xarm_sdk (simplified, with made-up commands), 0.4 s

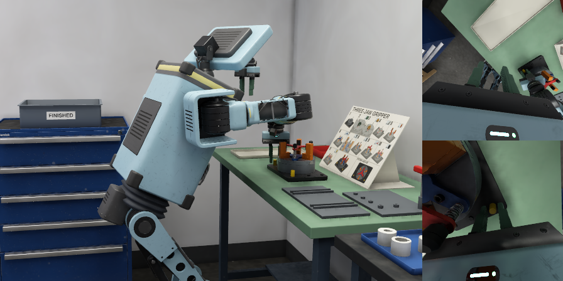R 468 89 42, 1 0 -100, -92 39 -1, 24. L 455 359 307, 0 0 -100, 49 -87 0, 38. Base. Camera -570 -1829 487, 36 92 -17, 93 -36 1
right.set_servo_cartesian([468.3, 89.1, 41.8, -179.7, 0.2, -113.0])
right.set_gripper_position(182)
left.set_servo_cartesian([455.0, 358.9, 306.9, -179.8, 0.0, 29.6])
left.set_gripper_position(296)
base.move(0.0, 0.0, 0.0)

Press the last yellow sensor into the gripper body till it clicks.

right.set_servo_cartesian([467.5, 89.5, 56.3, -179.7, -0.1, -113.0])
left.set_servo_cartesian([455.3, 359.1, 306.5, -179.8, 0.0, 29.6])
